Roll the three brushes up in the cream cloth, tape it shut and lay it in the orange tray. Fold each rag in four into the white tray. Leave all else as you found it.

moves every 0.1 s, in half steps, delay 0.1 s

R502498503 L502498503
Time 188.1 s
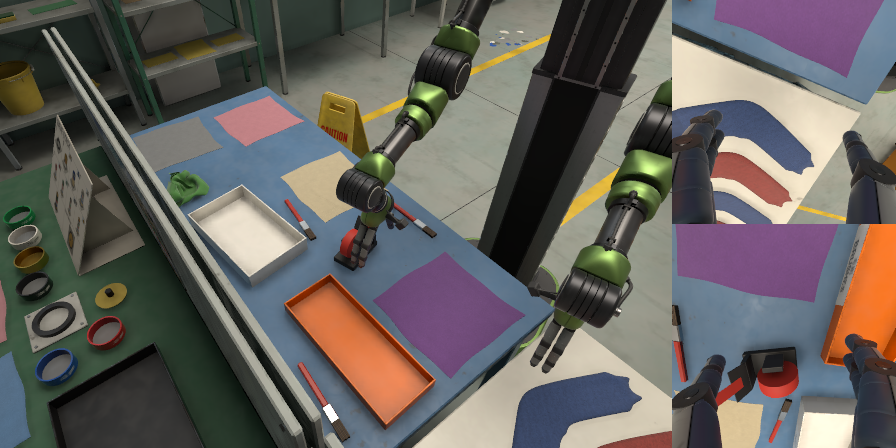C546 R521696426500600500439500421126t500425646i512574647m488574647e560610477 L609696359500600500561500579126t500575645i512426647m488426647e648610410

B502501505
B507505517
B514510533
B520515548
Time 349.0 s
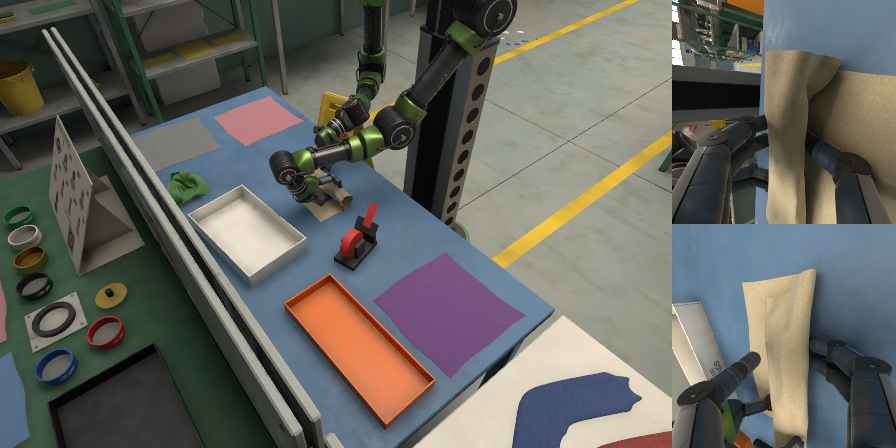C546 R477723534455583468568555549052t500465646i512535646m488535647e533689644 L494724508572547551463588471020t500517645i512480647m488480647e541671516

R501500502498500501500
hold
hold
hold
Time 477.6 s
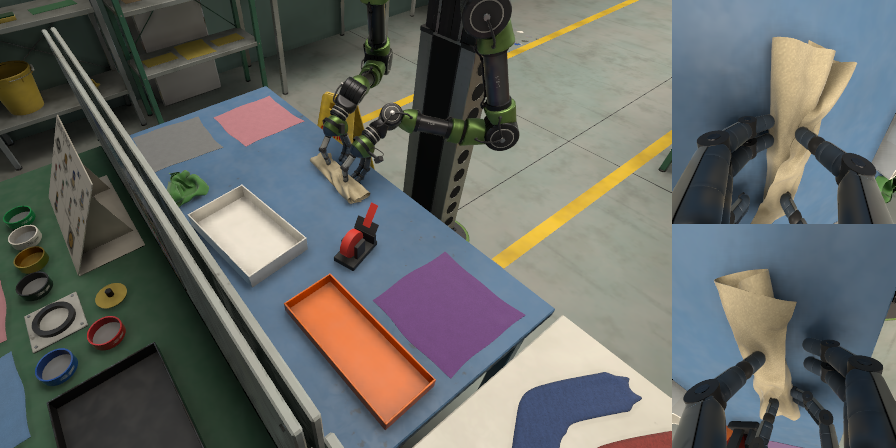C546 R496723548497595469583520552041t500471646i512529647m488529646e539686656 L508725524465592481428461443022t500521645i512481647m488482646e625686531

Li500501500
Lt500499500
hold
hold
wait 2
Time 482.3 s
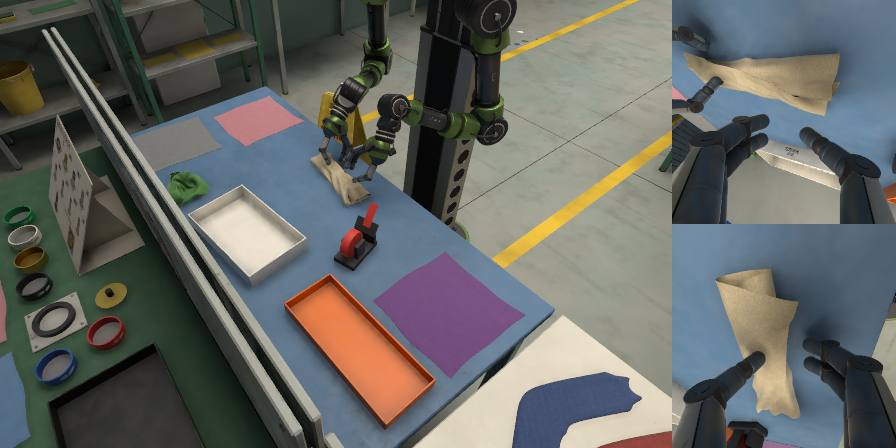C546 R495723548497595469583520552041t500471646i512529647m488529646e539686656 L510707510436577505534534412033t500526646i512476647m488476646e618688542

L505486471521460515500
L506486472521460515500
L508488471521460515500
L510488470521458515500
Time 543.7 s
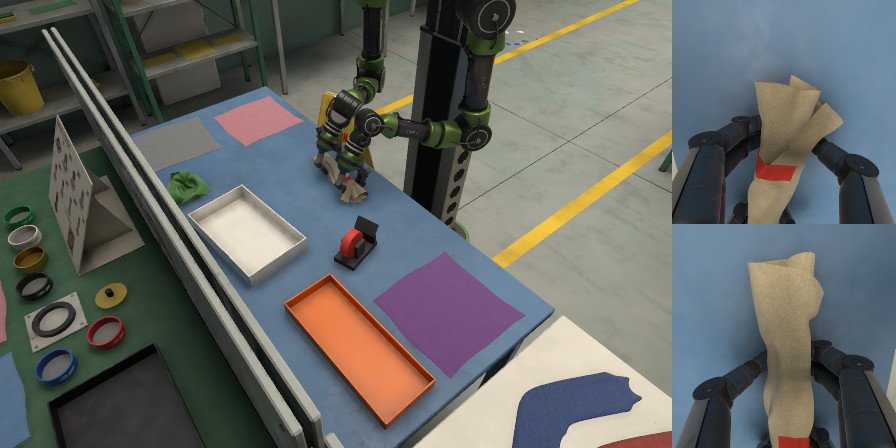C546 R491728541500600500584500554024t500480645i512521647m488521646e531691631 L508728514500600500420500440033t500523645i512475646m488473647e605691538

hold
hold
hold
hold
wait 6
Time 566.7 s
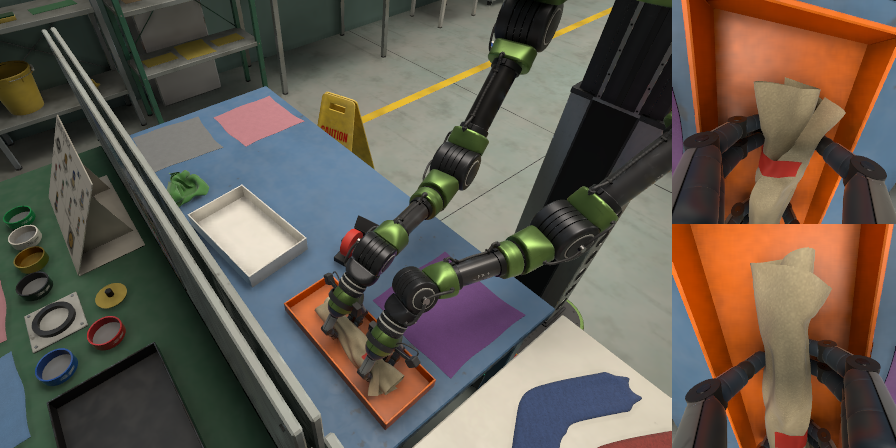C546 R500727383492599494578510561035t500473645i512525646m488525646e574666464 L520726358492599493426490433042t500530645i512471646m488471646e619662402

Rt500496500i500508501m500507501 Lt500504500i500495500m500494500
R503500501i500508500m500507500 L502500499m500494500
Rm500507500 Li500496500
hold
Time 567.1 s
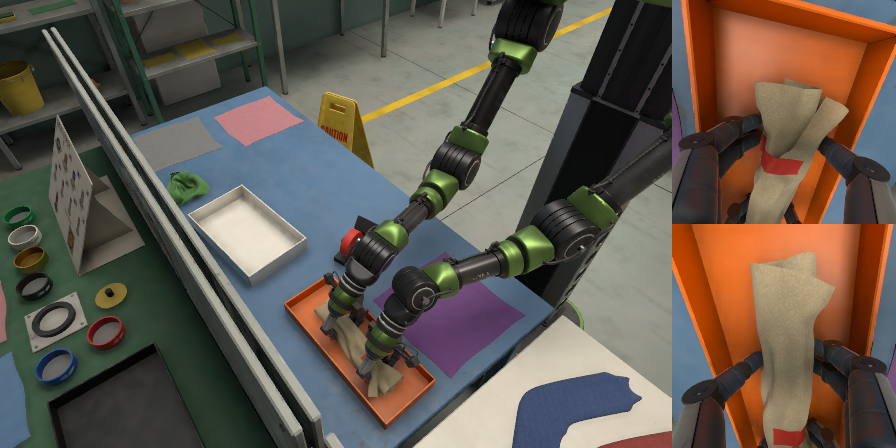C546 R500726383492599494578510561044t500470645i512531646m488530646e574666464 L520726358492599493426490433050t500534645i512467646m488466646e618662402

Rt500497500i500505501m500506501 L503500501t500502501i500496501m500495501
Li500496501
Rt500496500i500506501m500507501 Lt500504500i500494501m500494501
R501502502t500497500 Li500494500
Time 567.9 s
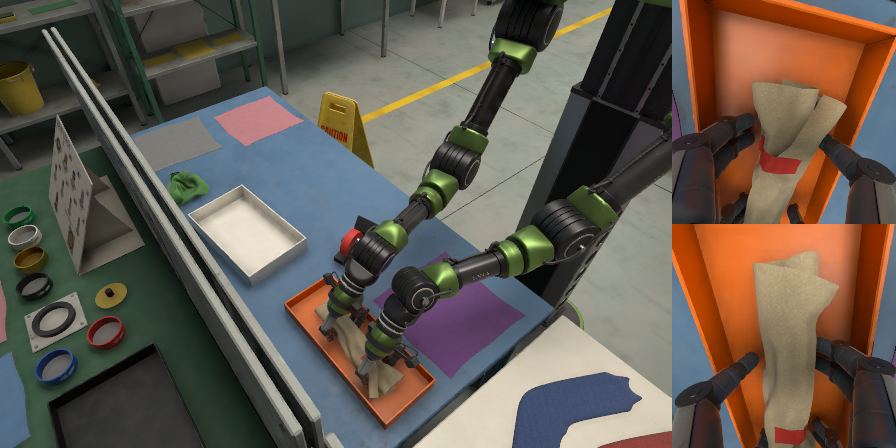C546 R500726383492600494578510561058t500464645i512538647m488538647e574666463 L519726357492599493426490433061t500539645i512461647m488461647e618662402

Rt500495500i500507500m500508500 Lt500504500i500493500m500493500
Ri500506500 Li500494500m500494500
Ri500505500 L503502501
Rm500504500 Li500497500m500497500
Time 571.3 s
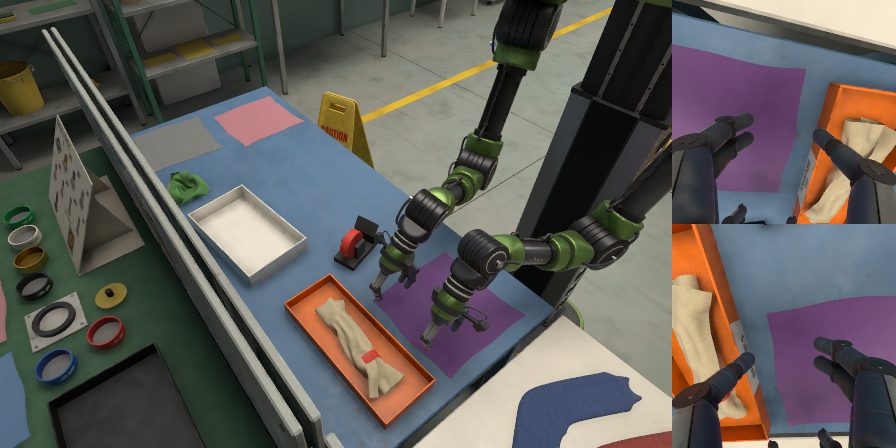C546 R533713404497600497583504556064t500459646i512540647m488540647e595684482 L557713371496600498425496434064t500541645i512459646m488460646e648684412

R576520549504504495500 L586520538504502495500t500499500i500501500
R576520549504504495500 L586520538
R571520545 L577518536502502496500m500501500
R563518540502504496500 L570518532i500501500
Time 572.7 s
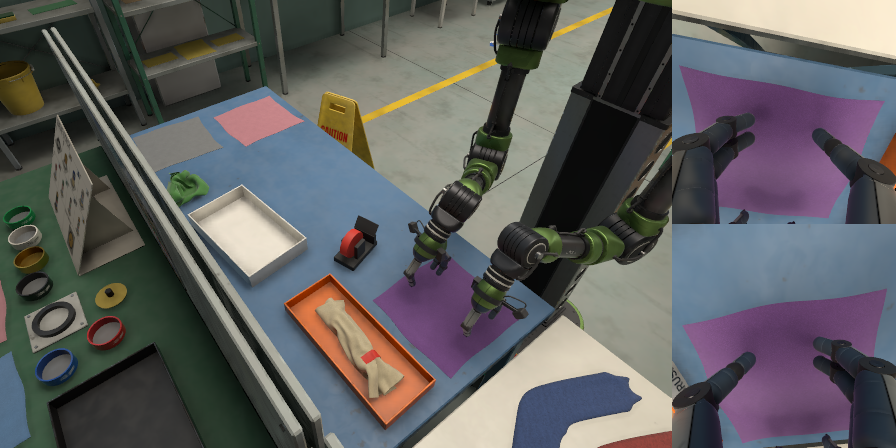C546 R554719417500600499585500553062t500460646i512540647m488540647e608690499 L580719382500600500424500435063t500540645i512460646m488461647e671691421

R502518503501494502500 L503518501500504500500
R502524503501494502500 L503524501499504498500
R502526503500494500500 L501528502499506498500
R504528502500494500500 L501528502
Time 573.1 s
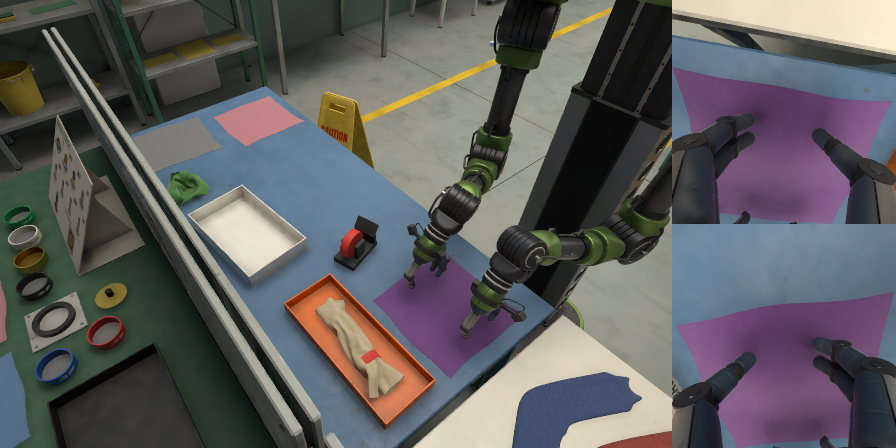C546 R554722417500600500583500555062t500460646i512540647m488540647e609690500 L581722382500600500423500436063t500540645i512460646m488461647e672691421

R501524502500494500500 L502526503500504500500
R501518502 L501518502
R501512502 L501512502
L501506502498502501500
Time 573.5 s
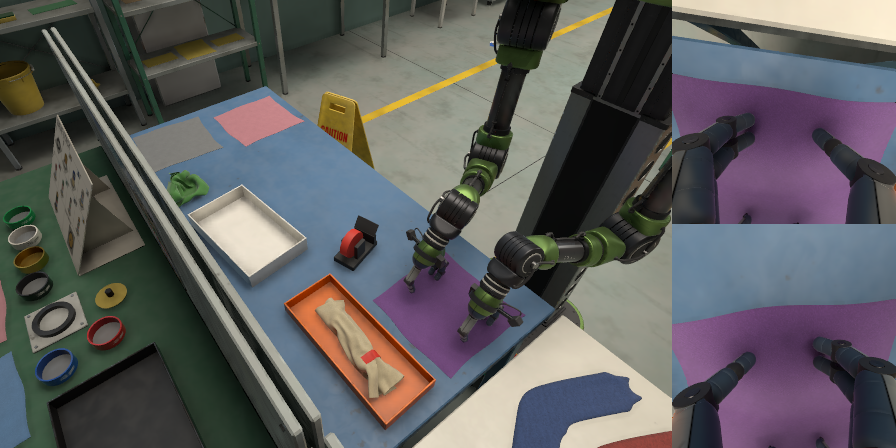C546 R554726418500600500581500558062t500460646i512540647m488540647e609691501 L581727382501600500422501438063t500540645i512460646m488461647e673691422

hold
hold
hold
R501500502 L503500501
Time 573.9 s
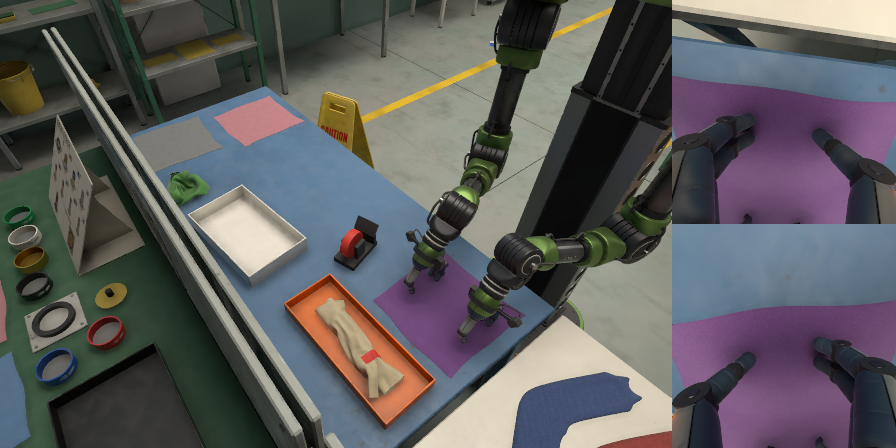C546 R554727418500600500581500558062t500460646i512540647m488540647e610691501 L580727382500600499421500439063t500540645i512460646m488461647e674691422

R501502502 L503502501
R501506502 L503504501
R503506501 L501506502
R503508501 L501506502
L500506500
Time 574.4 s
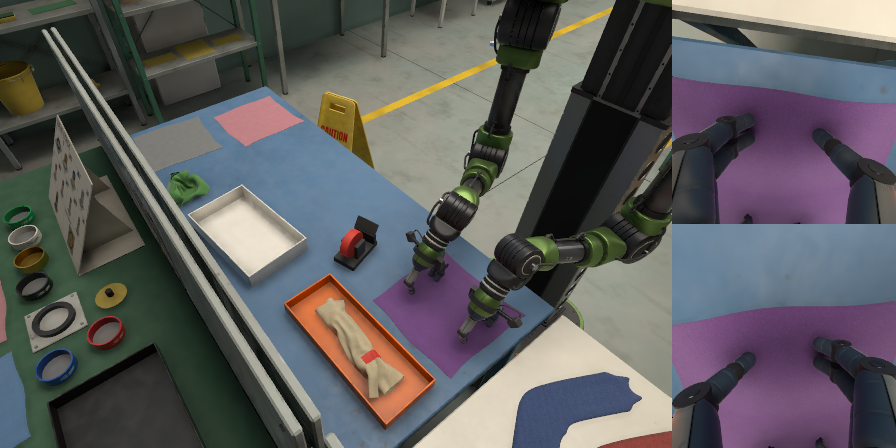C546 R554728418500600500581500558062t500460646i512539646m488539646e610691502 L581728382500600499421500439062t500540645i512461646m488461646e674691422

R500506500t500504499i500497500m500497500 Lt500496500i500503500m500503500
Rt500513498i500490499m500490499 Lt500487498i500510499m500510499
Rt500522495i500484498m500484498 Lt500479496i500516498m500516498
Rt500520496i500484498m500483498 L501504502t500480496i500516498m500516498
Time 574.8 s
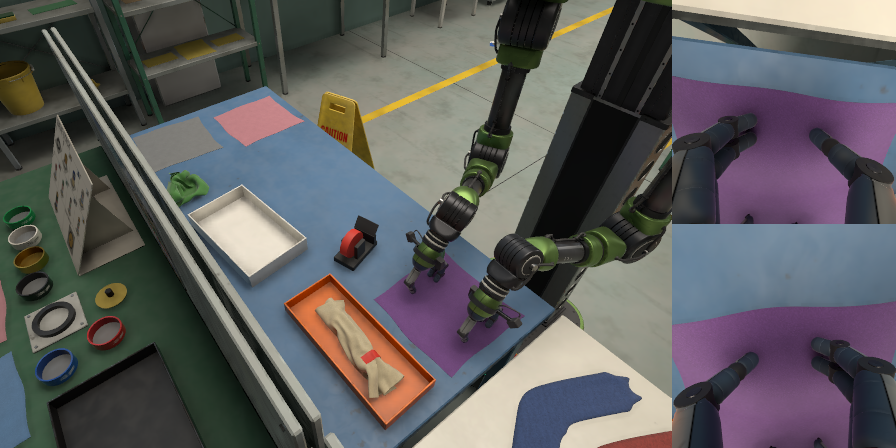C546 R554728418500600500581500558051t500466645i512535646m488535646e609690501 L580728382500600500421500439051t500533645i512465646m488465646e673691422

Ri500488499 Lt500488498i500512499m500512499
Rt500504500m500493500 Lt500496500
Rt500499502i500498501m500498501 Lt500501501i500502501m500502501
Rt500492503i500505502m500505502 Lt500507503i500495502m500495502
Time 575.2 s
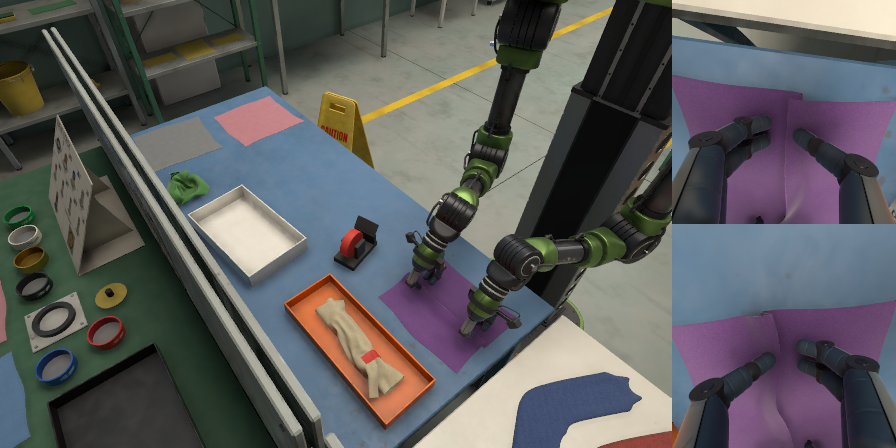C546 R554729418500600500581500558022t500482641i512521644m488521644e609691501 L581729382501600500421500439023t500518642i512479644m488479644e674691422

Rt500486503i500510502m500511502 Lt500513503i500490502m500490502
Rt500485503i500512502m500512502 Lt500514503i500488502m500488502
Rt500487502i500512502m500512502 Lt500511502i500488502m500488502
Rt500489501i500510501m500510501 Lt500510501i500489501m500490501
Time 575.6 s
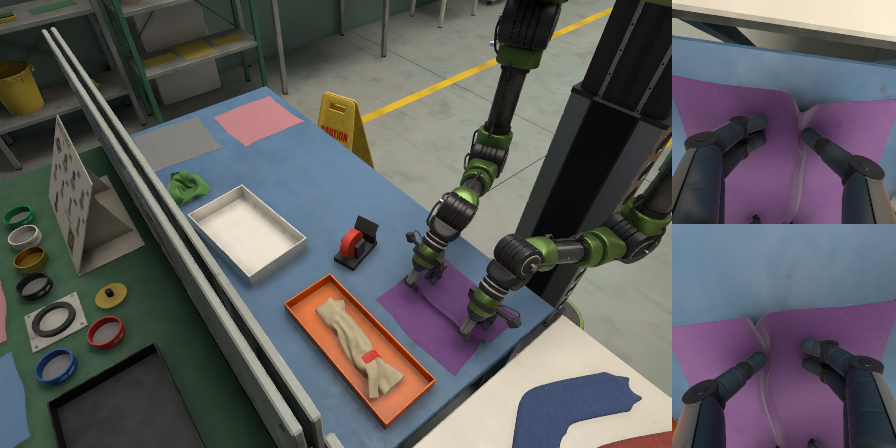C546 R554728417500600500581500558041t500470645i512528646m488529646e609691501 L580728382500600499421500439041t500529645i512472646m488472646e674691422

Ri500508501m500508501 Lt500507500i500492501m500492501
Li500494501m500494501
Rt500504500i500498500m500498500 Lt500495499i500502500m500502500
Rt500514498i500489499m500490499 Lt500485498i500510499m500510499
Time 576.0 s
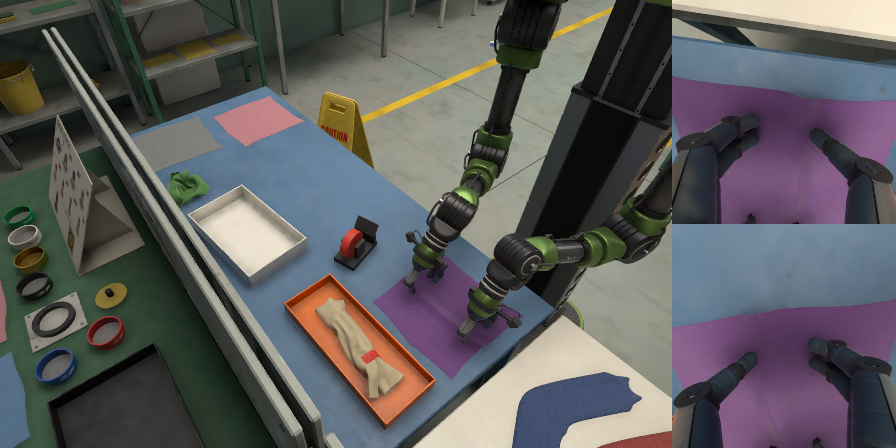C546 R554728417500600500581500558055t500462645i512534646m488535646e609691501 L580728382500600499421500439055t500537646i512465646m488465646e673691422

R502504503t500523495i500483497m500483497 Lt500477495i500517497m500517497
Rt500522493i500482496m500482496 Lt500478493i500518496m500518496
Rt500516495i500486497m500485497 Lt500485495i500514497m500514497
R501502502t500506500i500493500m500493500 Lt500495500i500507500m500507500
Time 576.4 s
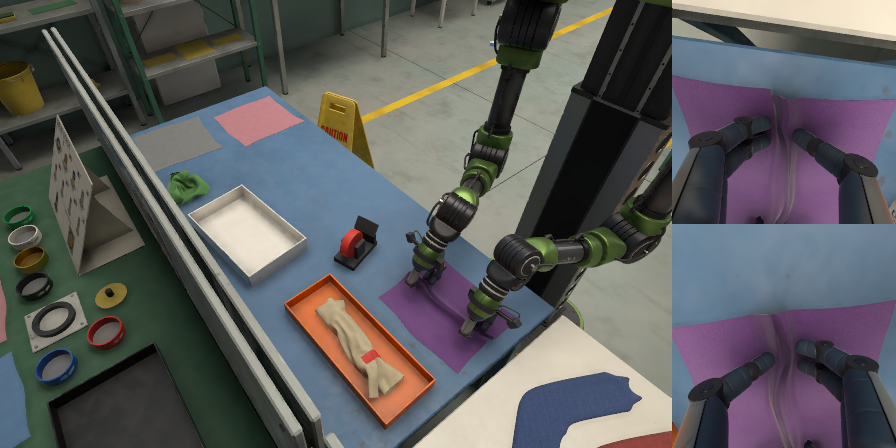C546 R554729418500600500581500558017t500484640i512518643m488519643e610691502 L581729382501600500421500439016t500514640i512481643m488481643e674691422

R503502501t500499503i500498501m500498501 L503502501t500502503i500501501m500501501
R503504501t500496504i500501502m500501502 Lt500505504i500499502m500498502
R503508501t500496503 Lt500504503i500498502m500498502
Rt500496502i500502502m500502502 L500504500t500504502i500497502m500497502
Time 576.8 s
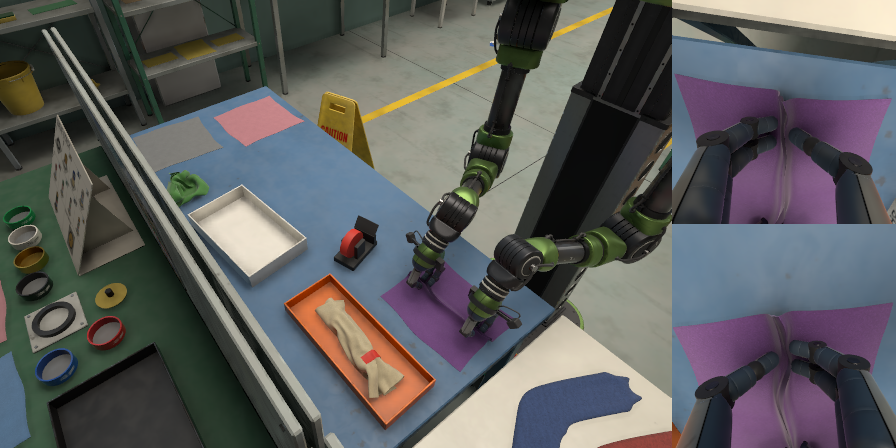C546 R554729418500600500581500558011t500486642i512514644m488514643e610691502 L581729382500600499421500439011t500514642i512485644m488485644e674691422

R501508502t500496502m500503502 L500506500t500503502
R501506502i500503502
Rt500495502i500504502m500504502 Lt500504502i500497502m500497502
Rt500492502i500507502m500507502 L501506502t500508502i500493502m500494502
Rt500489502i500511502m500511502 Lt500512502i500490502m500490502
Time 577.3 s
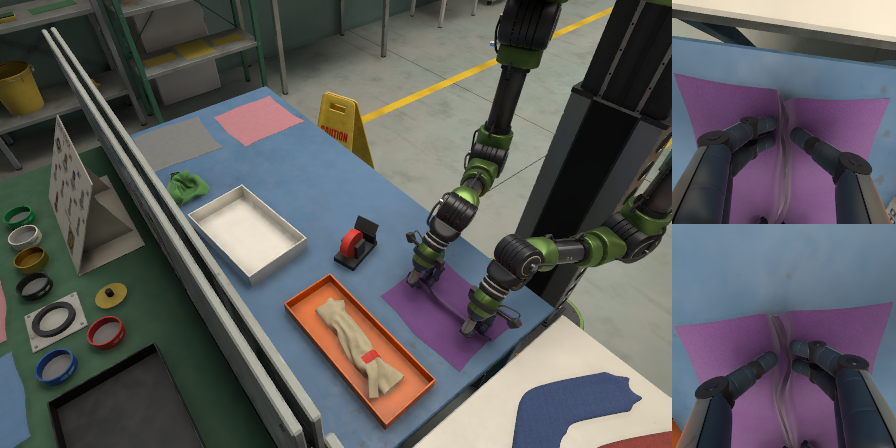C546 R554728418500600500581501558014t500484643i512515645m488515645e610691502 L580728382500600499421499439015t500516644i512484645m488484645e674691422

R501506502t500488502i500512502m500512502 L503506501t500512502i500489502m500489502
Rt500489502i500512502m500512502 L503506501t500511501i500489501m500489501
R502506503t500491501i500511501m500511501 L503506501502500499500t500509501i500491501m500490501
Rt500493501i500510501m500509501 Lt500507501i500492501m500492501
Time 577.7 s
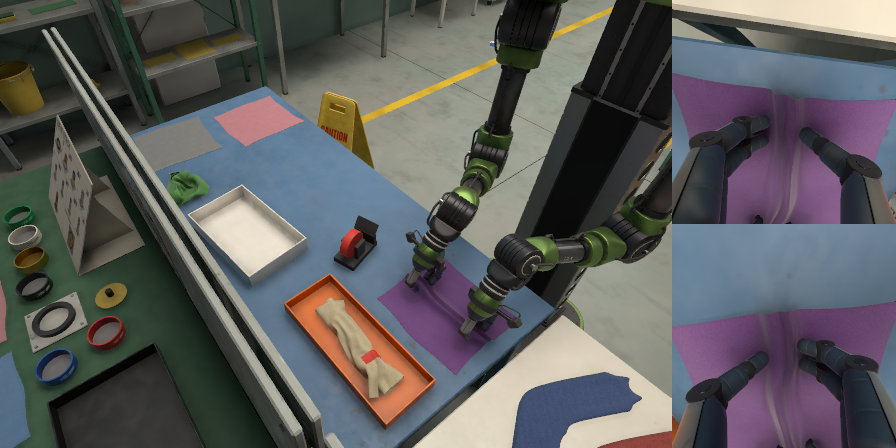C546 R554728417500600500581501558033t500474645i512524646m488524646e609691501 L580728382500600499421499439035t500527645i512475646m488475646e674691422

R502506503t500494501i500508501m500508501 L503504501i500494501m500493501
Rt500503500i500499500m500499500 Lt500497499i500501500m500501500
Rt500513497i500489498m500490498 Lt500487497i500510498m500510498
Rt500521493i500482496m500483496 Lt500479493i500517496m500517496
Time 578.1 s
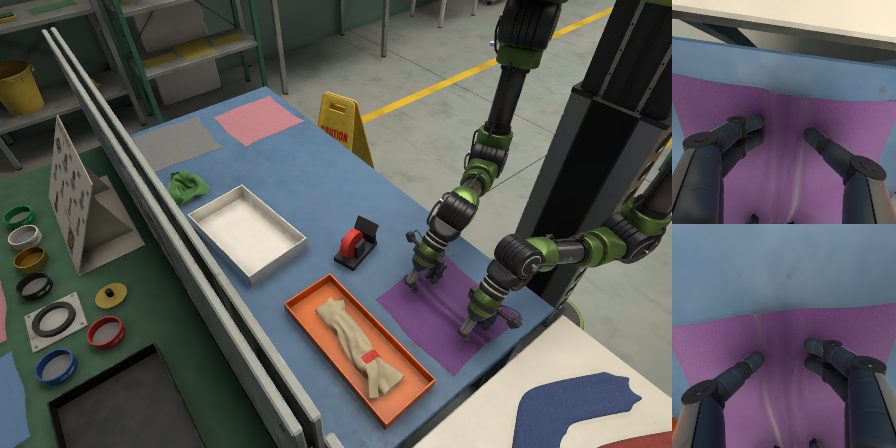C546 R554728417500600500581500558041t500471645i512529646m488529646e609691501 L580728382500600500421500439041t500529645i512471646m488471646e673691422

R503504501t500520493i500483496m500483496 L501504502t500480493i500516496m500517496
R503502501t500515495i500487497m500487497 Lt500485495i500514497m500514497
R501500502t500506499i500493499m500493499 L501502502t500494499i500507499m500507499
R501502502t500499503i500499502m500499502 Lt500501503i500502501m500501501
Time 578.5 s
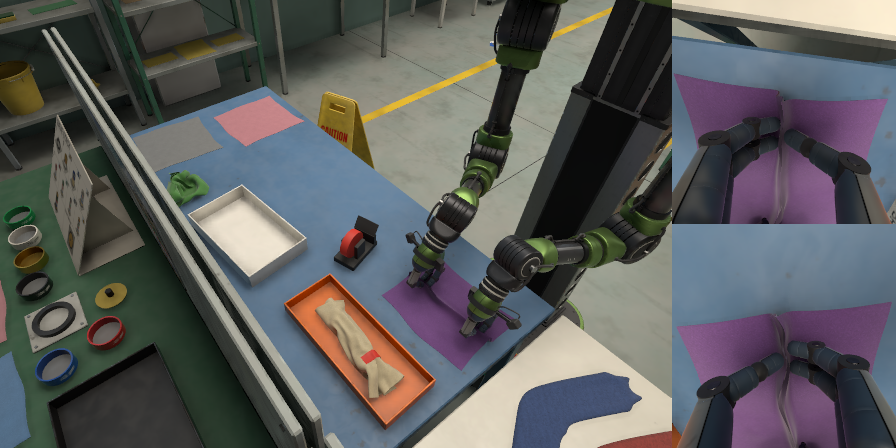C546 R554729417500600500581500558001t500493638i512511642m488511642e610691502 L580729382501600500421500439001t500507638i512489642m488489642e674691422

R501504502t500495504i500502502 L501502502t500504504i500499502m500498502
R501506502t500495504i500503502m500503502 L501502502t500505504i500498502m500497502
R501510502t500496503i500503502m500503502 L501504502t500505503i500497503m500497503
R501508502t500496503i500504503m500504503 L501506502i500497502
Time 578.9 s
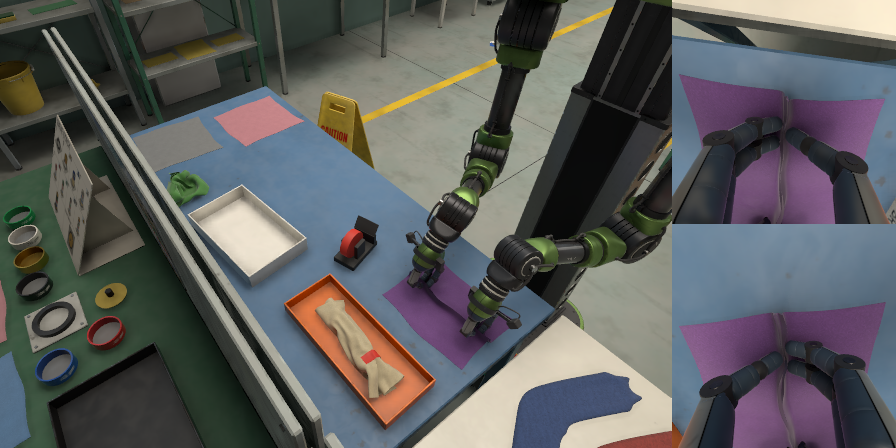C546 R554729418500600500581500558003t500490642i512510643m488510643e610691502 L581729382500600500421500439005t500511642i512489644m488489644e674691422

Rt500495503 Lt500504502i500497502m500497502
R501508502t500494502i500504502m500504502 Lt500504502i500496502
R502508503t500492502i500507502m500507502 Lt500506502i500493502m500494502
Rt500490502i500510502m500510502 L503506501t500509502i500491502m500491502
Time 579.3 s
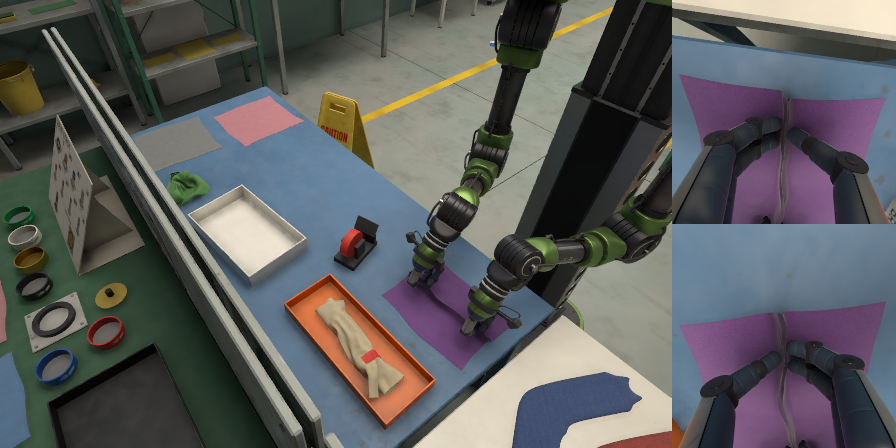C546 R554729417499600500581501558006t500488643i512511644m488511644e610690502 L580728382500600500421500439007t500512643i512489645m488488645e674691422

R502506503t500490502i500510502m500510502 L503506501t500510502i500490502m500490502
Rt500491502i500509502m500509502 L503506501t500510502i500490502m500490502
Rt500492502i500508502m500508502 Lt500508502i500491502m500492502
Rt500493502i500508502m500508502 L503506501t500507502i500492502m500493502
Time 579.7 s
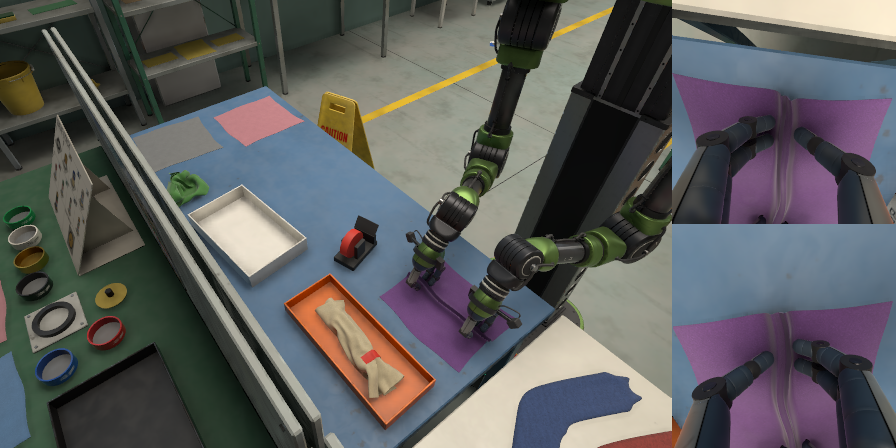C546 R554728417499600500581501558022t500480644i512518645m488518645e610691502 L580728382500600500421500439022t500520645i512481646m488481646e674691422

R501506502 Lt500506502m500494502
Rt500502500i500499500m500499500 L503506501t500498500i500501500m500501500
Rt500512496i500491498m500491498 Lt500488496i500509497m500509497
Rt500520492i500484495m500484495 L501506502t500480492i500516495m500516495
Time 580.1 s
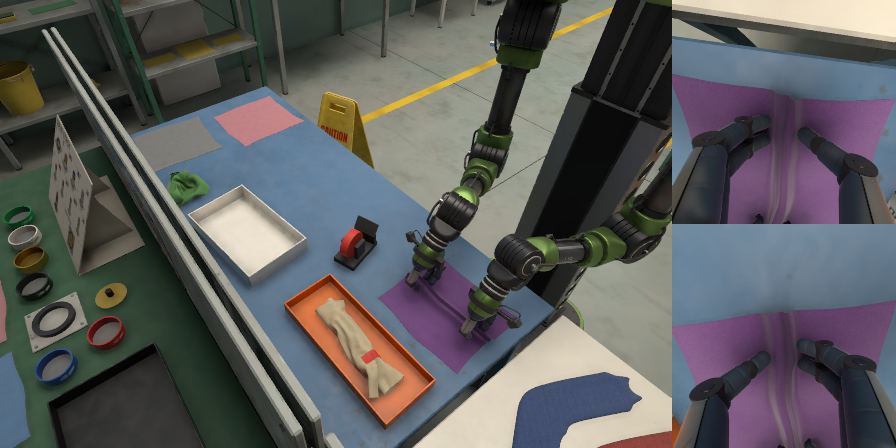C546 R554728417500600500581500558027t500477645i512522646m488522646e609691501 L580728382500600500421500439028t500523645i512478646m488479647e673691422

R504504502t500519492i500485495m500485495 Lt500480492i500516495m500516495
R503502501t500513494i500488496m500488496 Li500512496m500512496
R503500501t500505499i500494499m500494499 Lt500494499i500506499m500506499
R501502502t500500502i500498501m500499501 L504502502t500498500i500503500m500503500
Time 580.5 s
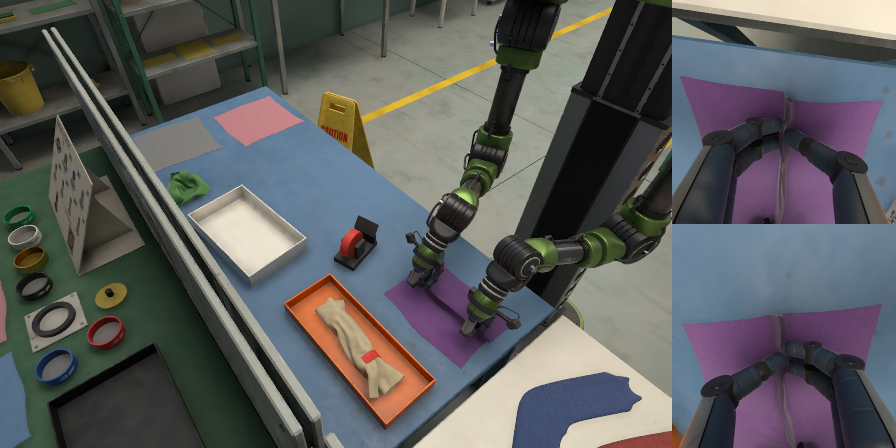C546 R554729417500600500581500558000t500494639i512509642m488509642e610691502 L580729382500600500421500439000t500508640i512490643m488491643e674691422

R501504502t500498503i500501502m500501502 Lt500501502i500501501m500500501
R501508502t500497503m500502502 L503504501t500502502i500500501m500499501
Rt500497502i500502502m500503502 Lt500503502i500498501m500498501
Rt500496502i500503502 L500506500t500503502i500497502m500497502
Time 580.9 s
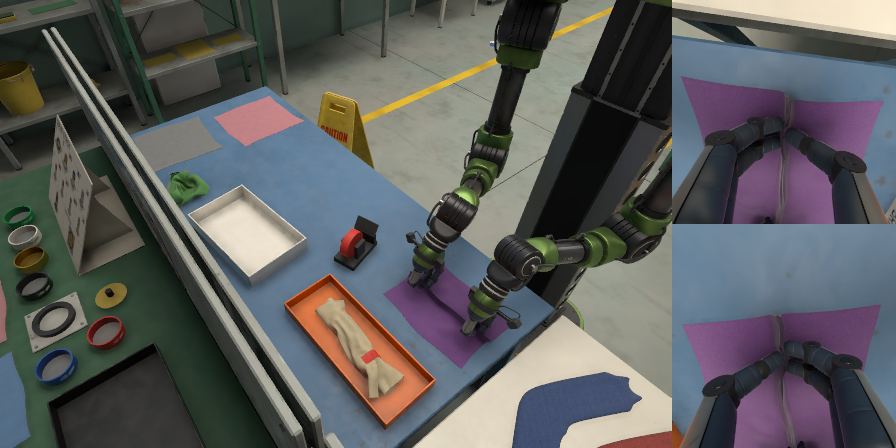C546 R554729417500600500581500558000t500492642i512508644m488508643e610691502 L581729382500600500421500439002t500509642i512491644m488491644e674691422

R501508502t500496502 Lt500504502
R501506502t500496502i500504502m500504502 Li500497502m500497502
Rt500495502i500505502m500505502 Lt500505502i500496502m500496502
Rt500494503i500506503m500506503 L503506501t500505502i500496502m500496502
Rt500493503i500506503m500506503 Lt500505503i500495503m500495503
Rt500498501i500502501m500502501 Lt500501501i500499501m500499501
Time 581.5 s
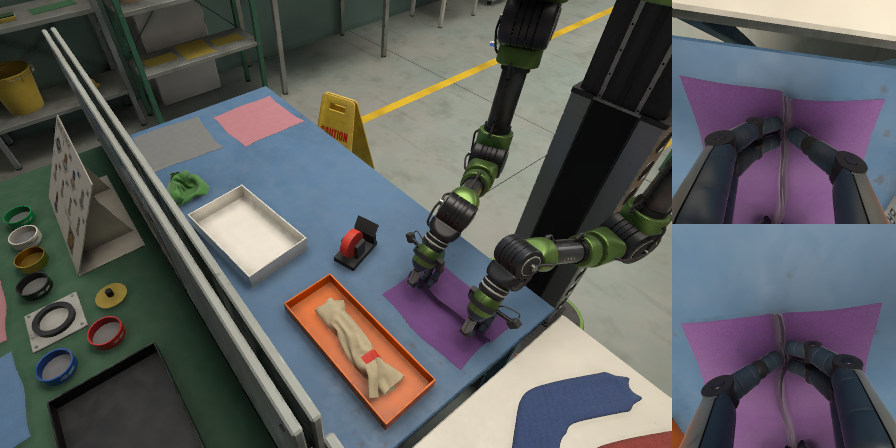C546 R554728417499600500581501558004t500489643i512510645m488510645e610691501 L580728382500600500421500439006t500512644i512489645m488489645e673691422

R502508503t500507497i500495498m500495498 L504506502t500492497i500505498m500506498
R502506503t500515493i500489496m500489496 Lt500484492i500512495m500512495
Rt500516492i500488495m500488495 L501504502t500483491i500513494m500513494
Lt500486493
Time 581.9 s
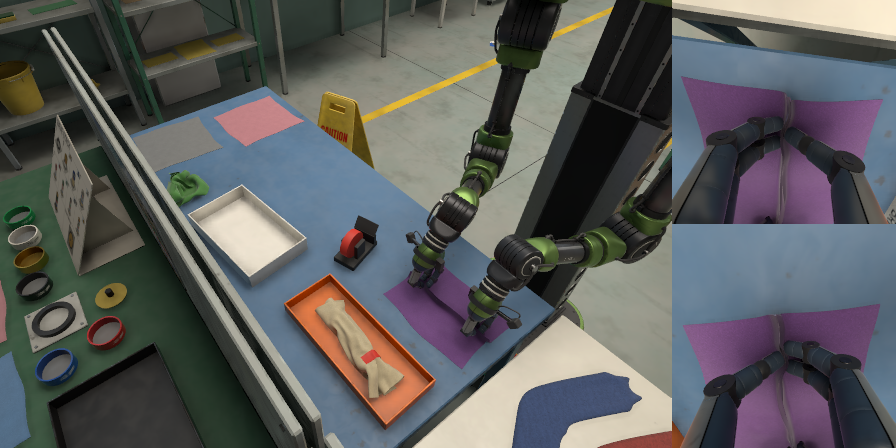C546 R554729417500600500581500558000t500493642i512507644m488507644e610691502 L581729382500600500421500439000t500509643i512491644m488492644e674691422

R501504502i500490496m500491496 L501504502
hold
R501506502 L503504501
Lm500511496
hold
L503506501
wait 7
R500500500 L500500500500500500500
hold
hold
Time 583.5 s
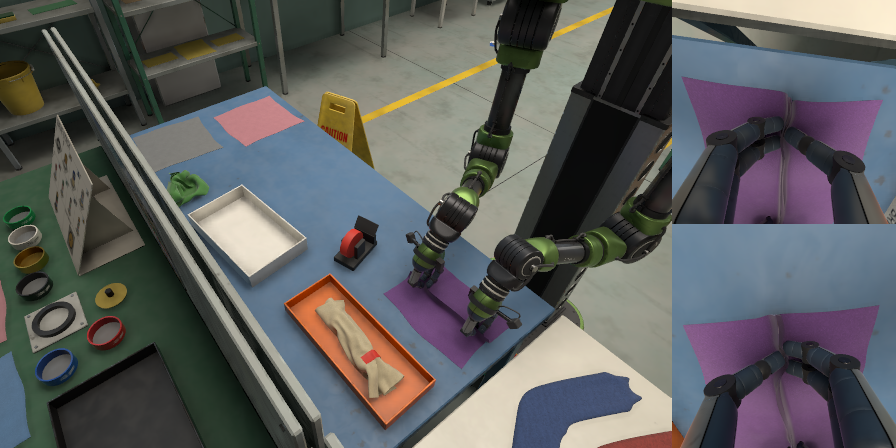C546 R554729417500600500581500558000t500493642i512507643m488507643e610691501 L580729382500600500421500439000t500509643i512491644m488492644e674691422

R501500502
hold
R501498502 L501498502i500511496
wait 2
Lt500485493
Rt500512494
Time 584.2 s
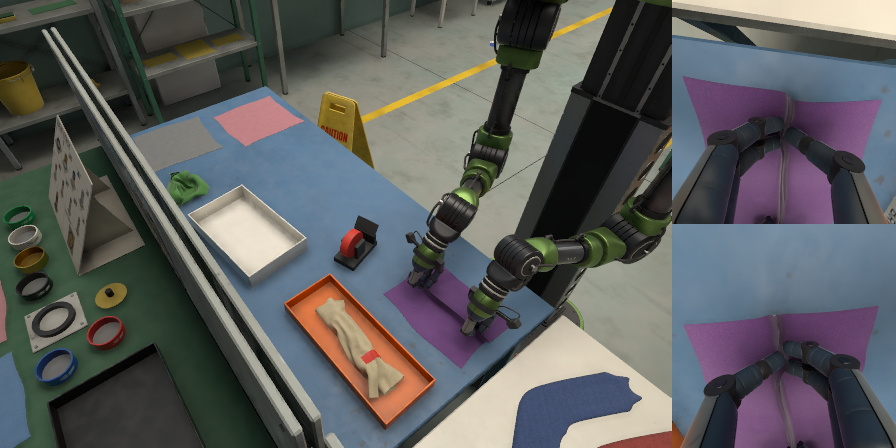C546 R554729417500600500581500558000t500493642i512507644m488507643e610691501 L580728382500600500421500439000t500509643i512492644m488492645e674691422

Rt500508497i500494498m500495498 Lt500490495i500508497m500508497
Rt500499501i500502501m500502501 Lt500499500i500499500m500499500
Rt500492504i500508503m500508503 Lt500507502i500494502m500494502
Rt500490503i500509502m500509503 Lt500508502i500492502m500492502
Rt500489503i500509503m500509503 Lt500508502i500492502m500492502
Rt500491502i500507502m500507502 Lt500504501i500493502m500493502
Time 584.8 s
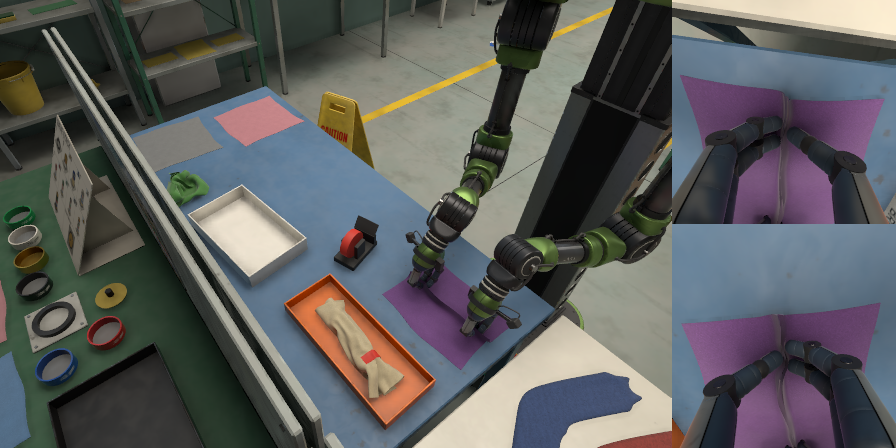C546 R554728417500600500581500558003t500490644i512510645m488510645e609691501 L580728382500600500421500439005t500512644i512490645m488490645e674691422

Rt500493502i500505502m500506502 Lt500501501
Rt500493501i500507501m500507501 Lt500502500i500493501m500493501
Rt500494501m500507501
Rt500493501i500508501m500508501 Lt500503500i500492501m500492501
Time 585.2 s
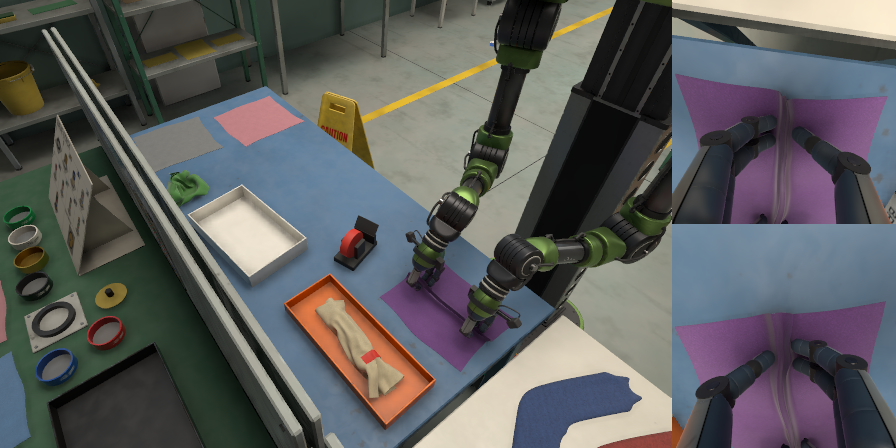C546 R554728417500600500581500558019t500481646i512517647m488517647e609690501 L580728382500600500421500439017t500517646i512483646m488484647e673691422

Rm500507501 Lt500503500i500493501m500493501
Rt500493500i500508500m500508500 Lt500504500i500492501m500492501
Lm500493500
Rt500494500i500508500m500507500 Lt500504500i500493500m500492500
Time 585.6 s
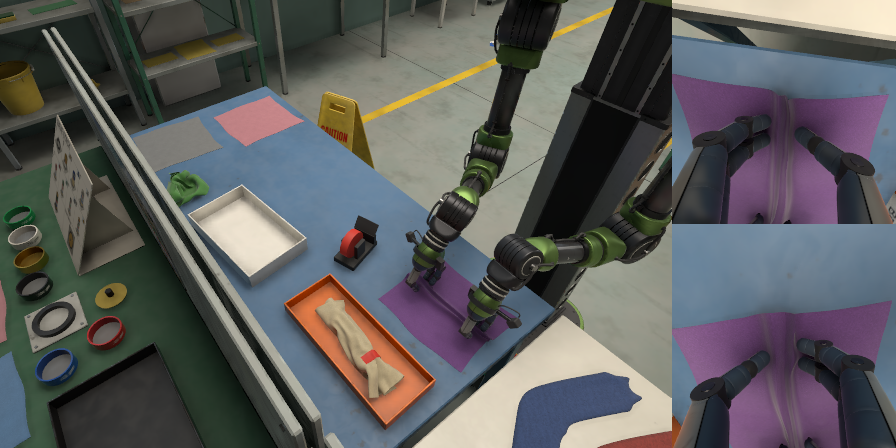C546 R554728417500600500581500558031t500475646i512523647m488523647e609691501 L580728382500600500421500439027t500521645i512477647m488477647e673691422

Ri500506500m500506500 Lt500504500i500494500
Rt500495500i500507500m500507500 Lt500505500i500493500m500493500
Ri500505500m500505500 Li500494500
Rt500503499i500498500m500498500 Lm500496500
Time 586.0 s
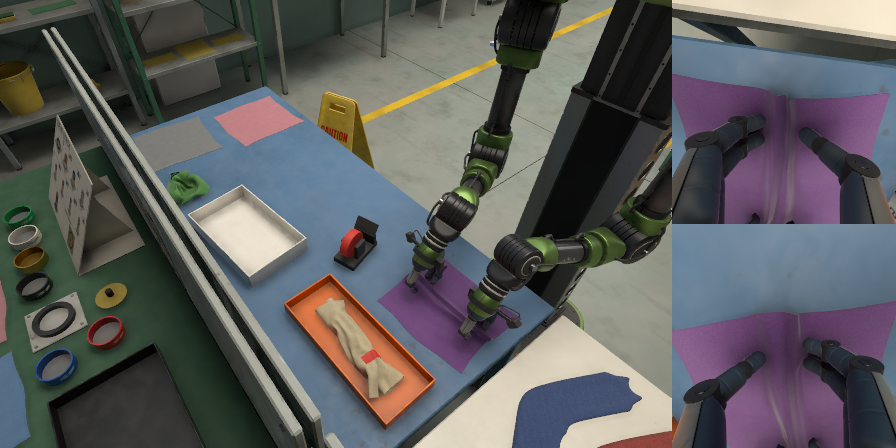C546 R554728417500600500581500558040t500471646i512529647m488528647e609691501 L580728382500600500421500439036t500525645i512472646m488472647e673691422

Rt500513497i500490498m500490498 Lt500499500m500497500
Rt500521494i500483497m500483497 Lt500492498i500506499m500506499
Rt500521493i500483496m500483496 Lt500484495i500513498m500513498
Rt500512496 Lt500479492i500518496m500518496
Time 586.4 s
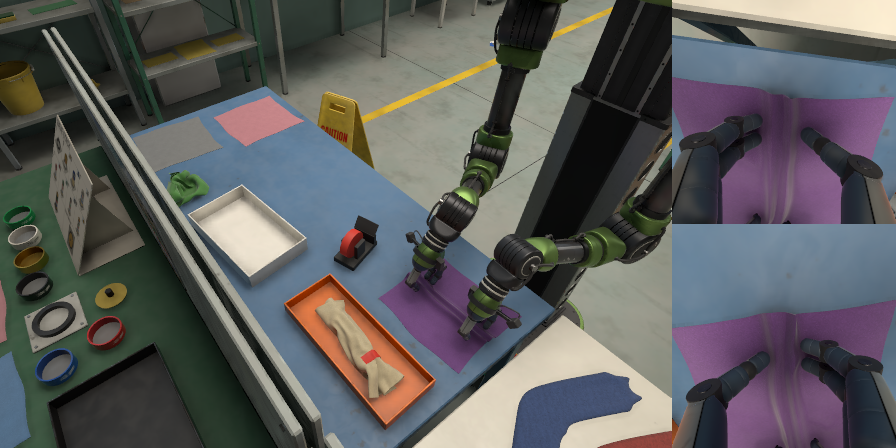C546 R554728417500600500581500558026t500480643i512523645m488523645e609691501 L580728382500600500421500439040t500526645i512469646m488469646e673691422

Rt500502501i500496500m500496500 Lt500485495i500514497
Rt500496504i500500502m500500502 Lt500514504i500495502m500495502
Rt500495504i500503503m500503503
Rt500496503
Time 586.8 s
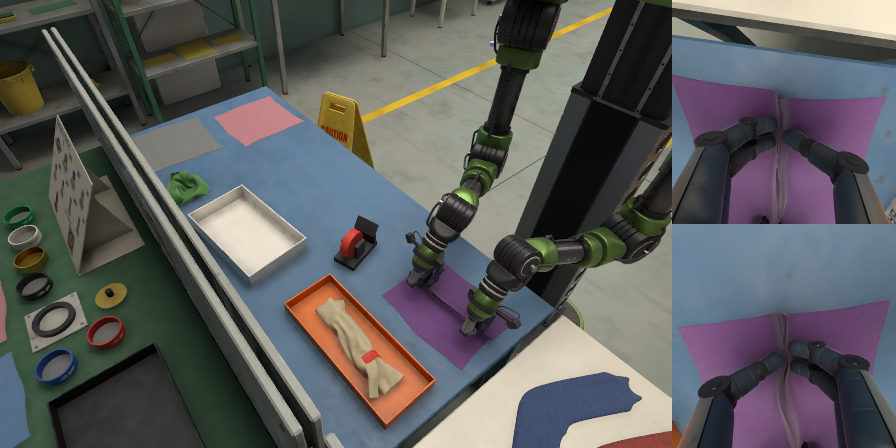C546 R554729417500600500581500558007t500489641i512513644m488513644e610691501 L580728382500600500421500439009t500510640i512484643m488484643e674691422

Li500493502m500494502
Rt500498501 Lt500505501i500493501m500494501
Rt500496501i500504501m500504501 Lt500504501i500493501m500493501
Rt500489502i500509502m500510502 Lt500503500i500493500
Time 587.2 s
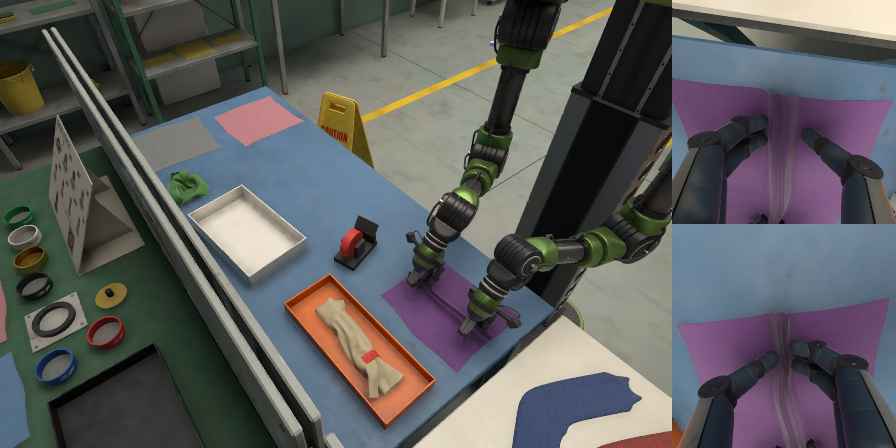C546 R554728417500600500581500558011t500486644i512515645m488515645e609691501 L580728382500600500421500439036t500528645i512474646m488475646e673691422

Rt500485502i500513502m500514502 Li500495501m500494501
Rt500486501i500513501m500513501 Li500496501
Rt500488501i500512501m500511501 Lm500496500
Rt500491500i500510500m500509500 Li500499500
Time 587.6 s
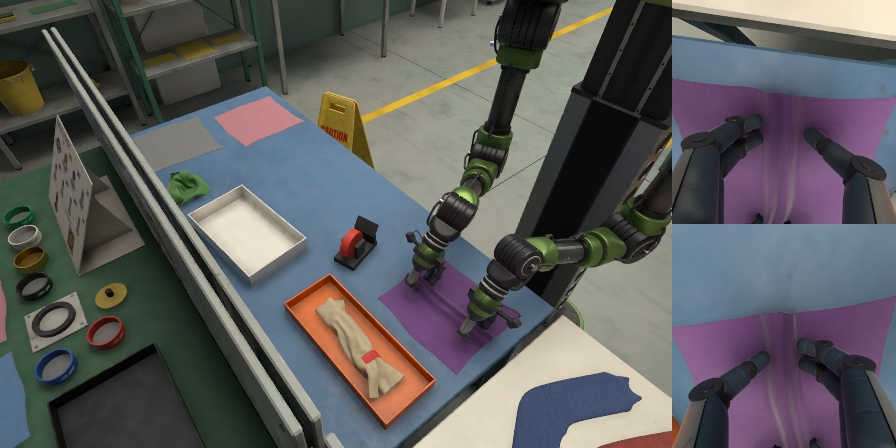C546 R554728417500600500581500558033t500474645i512524646m488524646e609691501 L580728382500600500421500439044t500531645i512469647m488470647e673691422

Lm500498500
Rt500494500i500508500m500508500 Lt500502500i500497500m500497500
Lm500498500
Rt500502500i500499500m500499500
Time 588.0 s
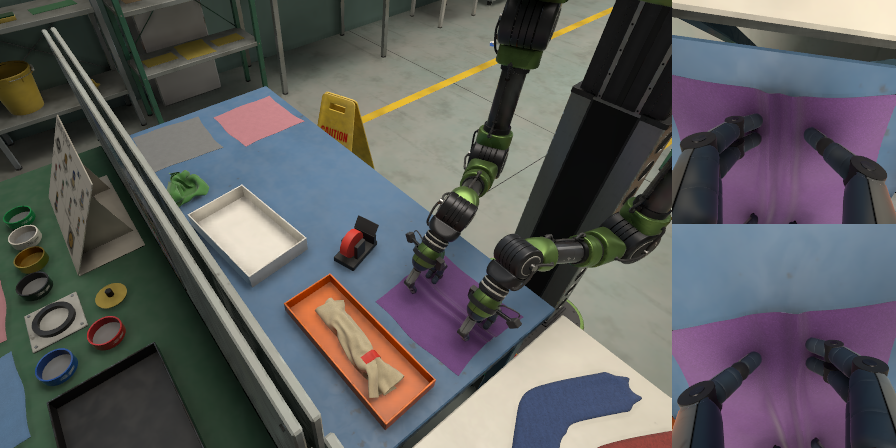C546 R554728417500600500581500558049t500466645i512532646m488532646e609691501 L580728382500600500421500439046t500531645i512469646m488468646e673691422

Rt500512498i500490499m500490499 Li500498501
Rt500520495i500483497m500484497 Li500499501m500500501
Rt500522494i500482497m500482497
Rt500514496i500488498m500488498 Lt500502500i500497501m500498501
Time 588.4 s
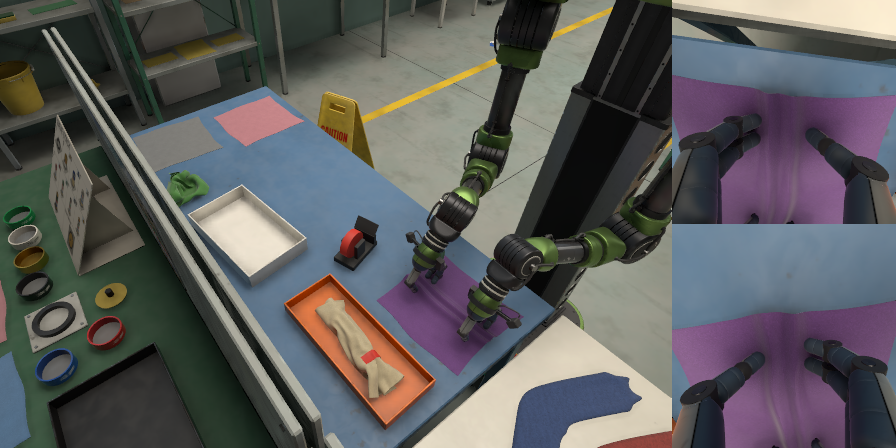C546 R554728417500600500581500558035t500474644i512527645m488526645e609691501 L580728382500600500421500439048t500532645i512468646m488467646e673691422

Rt500502500i500498500m500497500 Lm500498500
Rt500488504i500509502m500509502
Rt500480505i500516503m500517503 Li500497500m500498500
Rt500482504i500516503m500517503
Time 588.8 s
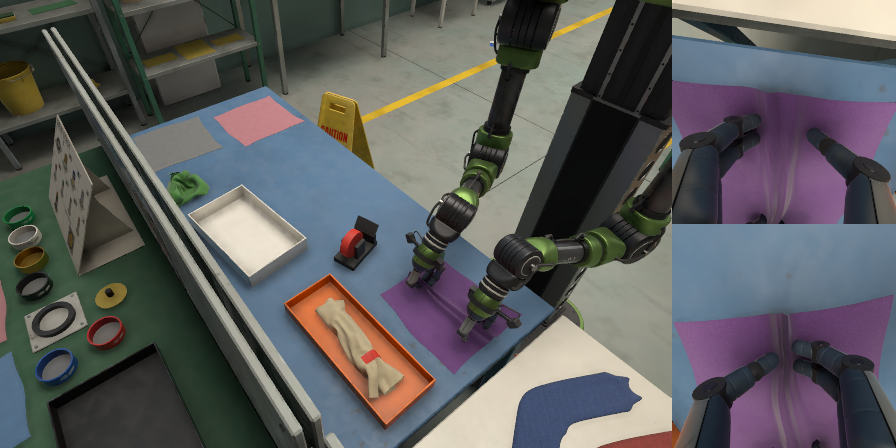C546 R554729417500600500581500558017t500484641i512518644m488518644e609691501 L580728382500600500421500439050t500534645i512467647m488466647e673691422

Rt500488502i500515502m500515502 Li500497500
Rt500492501i500511501m500511501
Rt500495501i500509501m500508501 Lm500499500
Rt500494501i500508501m500508501 Lt500503500i500496500m500497500
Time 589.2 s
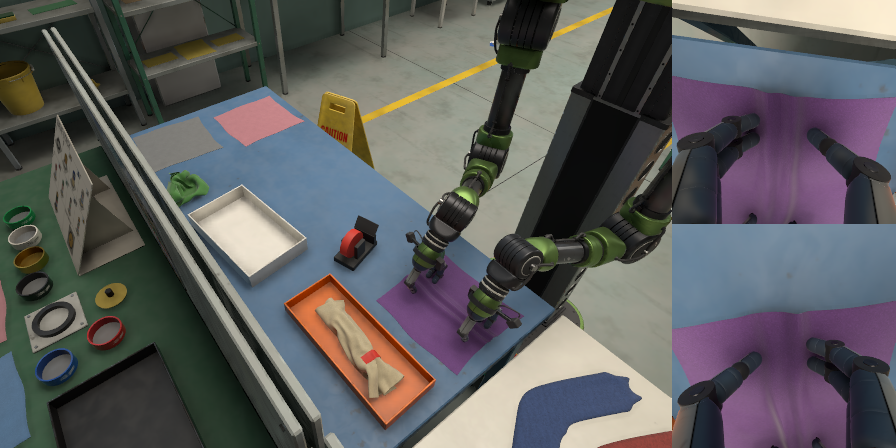C546 R554728417500600500581500558050t500466645i512534646m488534646e609690501 L580728382500600500421500439051t500534645i512466647m488466647e673691422

Rt500495501
Rt500493500i500507500m500507500 Lt500504500i500495500m500495500
Rm500506500 Lt500503500i500495500m500495500
Rt500492500i500507500m500508500 Lt500504500i500494500m500493500
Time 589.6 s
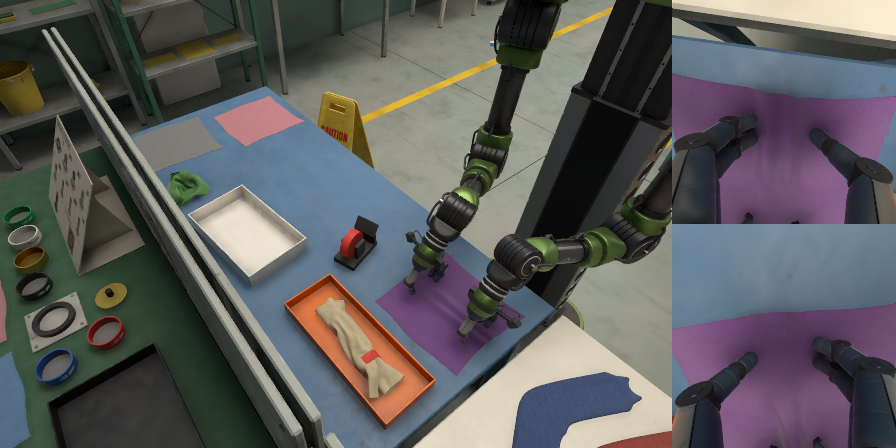C546 R554728417500600500581500558060t500462646i512540647m488539647e609691501 L580728382500600500421500439056t500537645i512463646m488464646e673691422

Lt500504500i500494500m500493500
Ri500504500
Rt500502499i500499500m500499500
Rt500511498i500491499m500491499 Li500498501
